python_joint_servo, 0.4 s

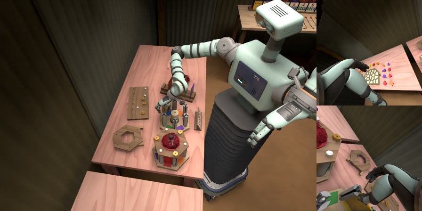R joints 47 58 -60 120 63 -104 122, 444 -220 1038, 0 0 -100, 94 -33 0, 40, tips 13 13 104, 20 65 105, 6 65 105. L joints 119 86 -68 86 141 -122 72, 422 342 1529, 0 0 -100, -100 0 0, 81, tips 13 10 103, 18 -89 104, 3 -90 105. Torso joints 411. Base. Camera 791 481 1987, -27 -60 -76, -90 44 -3
right.servo_j([0.818, 1.008, -1.056, 2.089, 1.104, -1.817, 2.127])
right.gripper.move(0.040)
right.move_thumb(0.013, 0.013, 0.104)
right.move_index(0.020, 0.065, 0.105)
right.move_middle(0.006, 0.065, 0.105)
left.servo_j([2.077, 1.499, -1.182, 1.504, 2.456, -2.133, 1.250])
left.gripper.move(0.081)
left.move_thumb(0.013, 0.010, 0.103)
left.move_index(0.018, -0.089, 0.104)
left.move_middle(0.003, -0.090, 0.105)
torso.move(0.411)
base.move(0.000, 0.000, 0.000)

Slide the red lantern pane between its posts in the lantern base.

right.servo_j([0.835, 1.017, -1.044, 2.102, 1.144, -1.843, 2.135])
right.move_thumb(0.013, 0.012, 0.104)
